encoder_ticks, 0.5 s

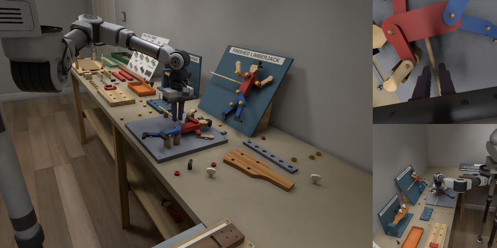R joints -54 104 99 117 81 76 -144, 673 -31 54, 0 -1 -100, -99 13 0, 16. Torso joints 637. Base. Camera 122 -712 440, 60 68 -43, 77 -64 5
1435,3228,3170,3385,2974,2911,408,16,637,0,0,2048

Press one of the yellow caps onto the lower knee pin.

1406,3249,3120,3383,2932,2945,458,17,636,0,0,2048
